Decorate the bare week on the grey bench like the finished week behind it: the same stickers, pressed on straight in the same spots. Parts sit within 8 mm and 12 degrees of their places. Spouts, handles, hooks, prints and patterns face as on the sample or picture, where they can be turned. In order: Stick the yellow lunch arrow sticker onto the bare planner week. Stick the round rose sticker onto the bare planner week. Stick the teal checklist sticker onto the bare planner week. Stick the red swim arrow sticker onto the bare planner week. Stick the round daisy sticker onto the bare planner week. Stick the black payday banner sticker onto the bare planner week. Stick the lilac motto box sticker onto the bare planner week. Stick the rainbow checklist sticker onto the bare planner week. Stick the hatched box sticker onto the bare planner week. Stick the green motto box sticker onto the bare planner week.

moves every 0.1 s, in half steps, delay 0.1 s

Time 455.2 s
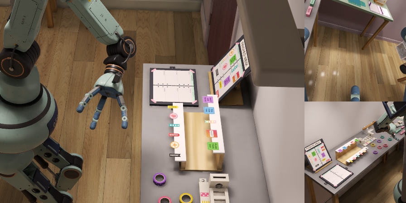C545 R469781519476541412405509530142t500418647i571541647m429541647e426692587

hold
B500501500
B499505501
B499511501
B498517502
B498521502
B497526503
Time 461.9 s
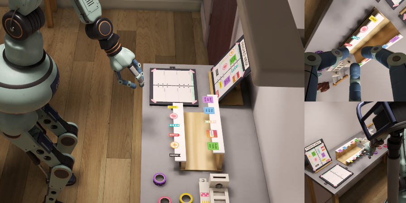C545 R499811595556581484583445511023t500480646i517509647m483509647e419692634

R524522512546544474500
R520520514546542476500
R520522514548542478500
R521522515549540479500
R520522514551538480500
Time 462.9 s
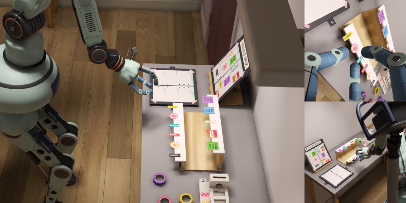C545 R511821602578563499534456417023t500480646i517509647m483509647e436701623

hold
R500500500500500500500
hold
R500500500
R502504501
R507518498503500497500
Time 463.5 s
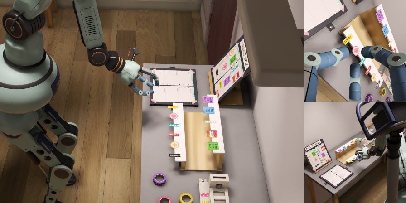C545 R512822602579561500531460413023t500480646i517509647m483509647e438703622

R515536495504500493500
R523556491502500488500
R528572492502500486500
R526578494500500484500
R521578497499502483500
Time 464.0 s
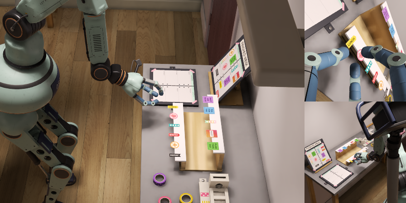C545 R518838600585553501527459413023t500480646i517509647m483509647e454719612

R514564499498502487500
R508544499497502492500
R503522500
R500506500500500497500
hold
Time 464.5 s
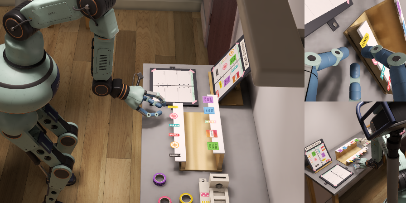C545 R520848600588547499523456413023t500480646i517509647m483509647e463732608

hold
R514498502500500497500
R529498503501500493500t500504500i495498500m505498500
R530500502
R526502501t500504500i495498500m505498500
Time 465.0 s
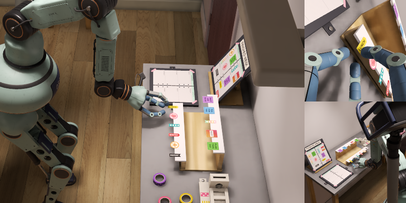C545 R524847600590544499521455413019t500482646i515509647m485509647e464733608

R517502501t500504501i495497500m505497500
R510500501t500504501i495497500m505497500
Rt500505500i495497500m505497500
R501498498t500506500i495497500m505497500
Rt500506499i499499499m505497499
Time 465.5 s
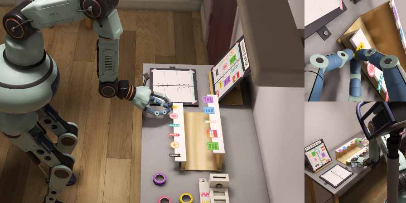C545 R527847600590543499521455413005t500489647i509505647m491505647e465734609

Rt500502499i497498498m503498498
Rt500501498i495498497m503498497
hold
R499498502
R497486500500500506500
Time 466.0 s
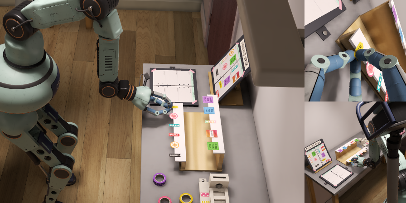C545 R528847600590543499521455413002t500491646i508505647m493504646e465734609

R496472502504502511500
R492466503514506514500
R492470506523512517500
R495474506527514518500
R494478508528516519500
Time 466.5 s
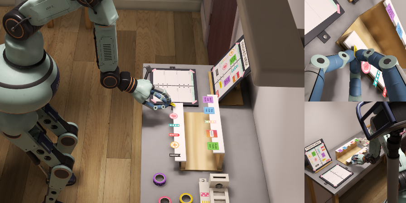C545 R526840601584555501519472406001t500491646i508504647m493504646e458722614

R492482509528516519500
R494486510528516519500
R495488515527518518500
R496490517526520519500
R496492520524518521500
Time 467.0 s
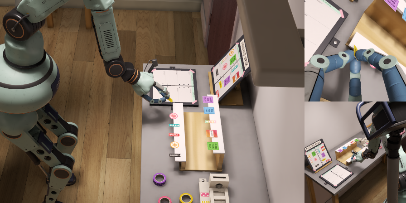C545 R524837604575566504507497400001t500491646i508504647m493504646e453715618

R496494520524518521500
R497498521523520522500
R498502524522520524500
R501502524520520522500
R500504521517520520500
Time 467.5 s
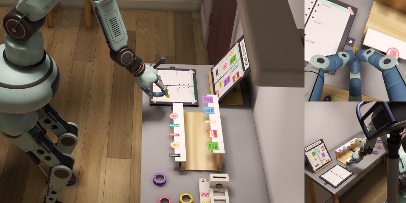C545 R523836611559580508485520403001t500491646i508504647m493504646e449710624

R501506517513520519500
R500506516511518518500
R501506514510516516500
R501506514507514514500
R500508513505514512500
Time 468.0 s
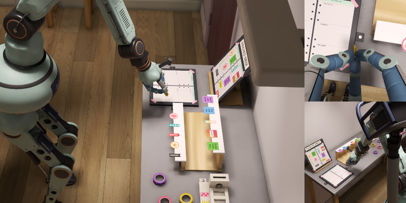C545 R523838615548588507467525409001t500491646i508504647m493504646e450710627

R501506511507514514500
R501506511504512514500
R501506511502512513500
R501506511502514513500
R501506511502514513500
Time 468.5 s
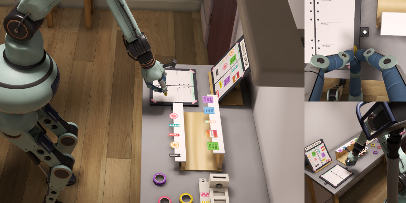C545 R523840619538593505453524415001t500491646i508504647m493504646e452711630

R501506511502514513500
R501508511502516513500
R501508511501518514500
R501510514501520517500
R503510515500522518500
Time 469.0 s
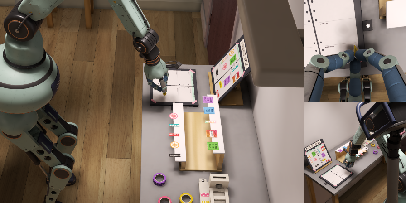C545 R523842621527596503440519423001t500491646i508504647m493504646e454712632

R503512518497526519500
R503514521493528520500
R503514524493530520500
R502518528492530519500
R503522534493530515500
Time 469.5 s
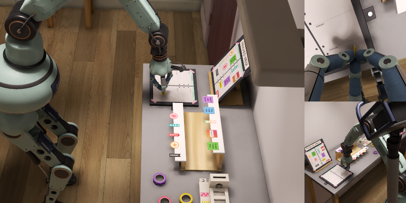C545 R523846627509599495420504440001t500491646i508504647m493504646e460718636

R500526537498520506500
R500526537504506498500
R498526530506500492500
R499526523509500492500
R500520513513500503500
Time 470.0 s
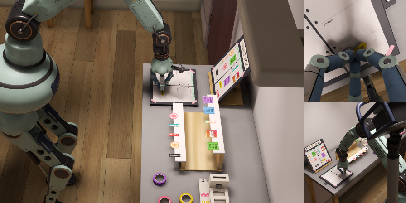C545 R523853636506600495414503449001t500491646i508504647m493504646e464723641

R500512506517500514500
R500506503512500513500
hold
hold
hold
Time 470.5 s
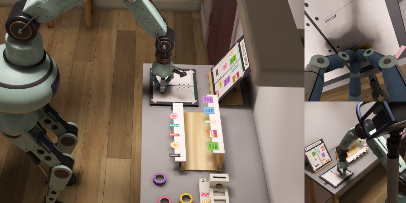C545 R523855638500600504414502449001t500491646i508504647m493504646e467726639

R501500498506502500500
R500502497513504498500
R498508496520500498500
R498512493524496499500i497499499
R498514496523496501500t500501500i499500500m501500500
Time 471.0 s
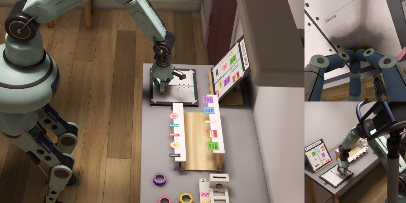C545 R523855637501599514414508450001t500491646i508504646m493503646e467727636

R500512500517496501500t500499500i501501501m499501500
R499510502512496502500m500501500
R499510502507496501500i502501501m500501500
R499510504503494500500t500498500i503502501m499502500
R498510506502492501500i504503502
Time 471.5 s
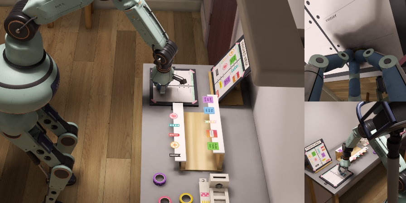C545 R523856637500597526416514448001t500490646i507503645m492503646e468729631

R498510506499494502500i504503502m498503500
R499508504499494502500t500495501i507504503m496504501
R498508506499492502500i508505504m496505501
R498508506497492500500t500494501i508505504m496505501
R499508504497494500500i509506505m498503501
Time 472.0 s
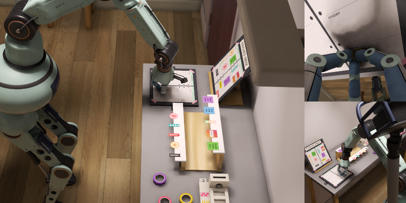C545 R523856638498597524420513442008t500487646i508503644m488507646e469730632

R500508503497494500500t500493501i513509505m497501500
R499506504497492500500t500493501i514510505
R498506506498490499500t500490501i517513505m495503500
R498506506497490500500t500490501i518515506m496503501
R498504509497492500500i521516506m495503501
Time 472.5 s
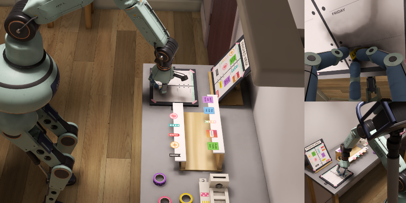C545 R522856639497598522424512436021t500476647i513506643m484509646e469729634

R498506509496496499500t500501500i521516506
R496508507496498499500i520515506
Rt500503500
R499512502499500502500i517512506
R499512502
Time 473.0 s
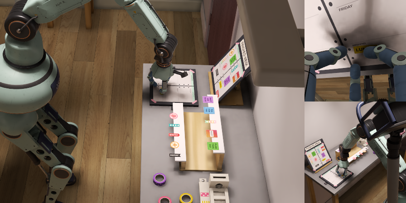C545 R522855640497598519426511434029t500477647i520512645m481511647e468728635

hold
R498508499
R497494497500498500500i516510506
R498476493497494495500t500503500i507504505m502499500
R499472489492486488500i496497500
